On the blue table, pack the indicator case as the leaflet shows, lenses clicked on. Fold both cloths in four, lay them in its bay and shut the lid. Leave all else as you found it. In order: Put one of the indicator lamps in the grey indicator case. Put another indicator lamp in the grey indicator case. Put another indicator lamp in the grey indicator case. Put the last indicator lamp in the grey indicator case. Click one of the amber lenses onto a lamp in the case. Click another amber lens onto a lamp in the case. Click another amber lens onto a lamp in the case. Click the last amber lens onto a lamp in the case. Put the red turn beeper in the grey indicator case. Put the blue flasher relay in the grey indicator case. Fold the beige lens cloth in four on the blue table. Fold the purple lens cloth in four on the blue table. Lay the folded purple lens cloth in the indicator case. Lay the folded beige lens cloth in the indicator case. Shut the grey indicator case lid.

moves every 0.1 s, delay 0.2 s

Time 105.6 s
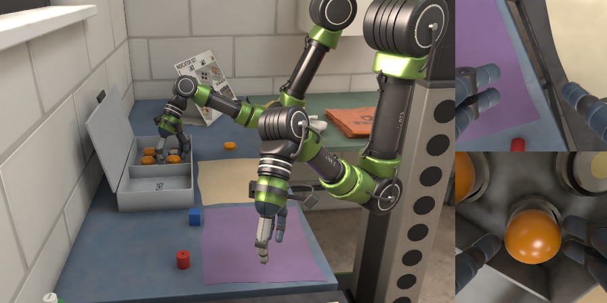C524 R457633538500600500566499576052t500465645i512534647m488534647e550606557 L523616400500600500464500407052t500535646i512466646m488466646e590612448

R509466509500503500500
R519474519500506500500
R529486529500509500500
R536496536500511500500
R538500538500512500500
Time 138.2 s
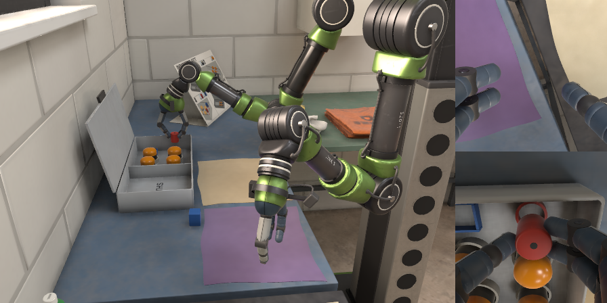C524 R454626574500600499599500516021t500481645i512519647m488519646e549605565 L523616400500600500464500407052t500535646i512466646m488466646e590612448

hold
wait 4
R501499499
hold
R501499499
hold
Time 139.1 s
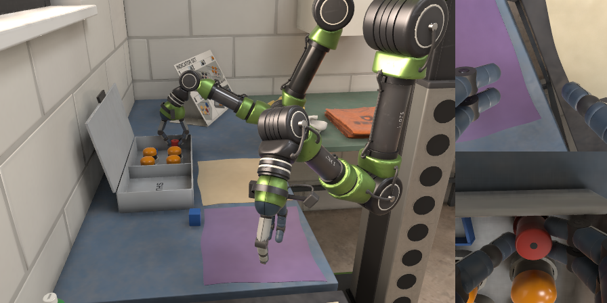C524 R454632574500600499599500516021t500481645i512519647m488519646e552606565 L523616400500600500464500407052t500535646i512466646m488466646e590612448

hold
R501500500
R501502499
R501504499
R501504500
R501504500
R501504500
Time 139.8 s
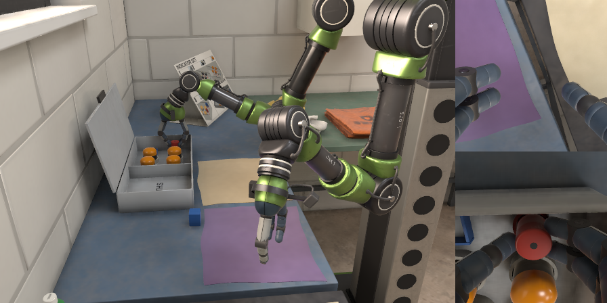C524 R454633573500600499599500516021t500481645i512519647m488519646e552606564 L523616400500600500464500407052t500535646i512466646m488466646e590612448

R501505500
R501505500
R501505500
R501504500
R501503500
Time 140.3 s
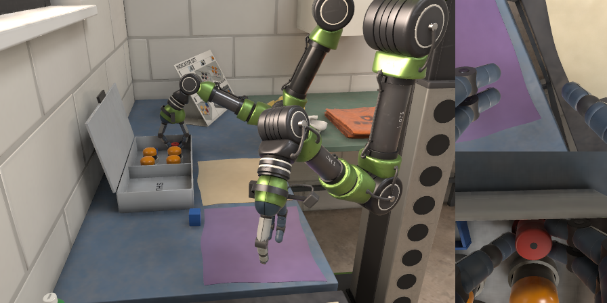C524 R454635573500600499599500516021t500481645i512519647m488519646e553607564 L523616400500600500464500407052t500535646i512466646m488466646e590612448

hold
hold
Rt500509497i500492497m500492497
Rt500503499i500497499m500497499
R501501500t500499500i500501500m500501500
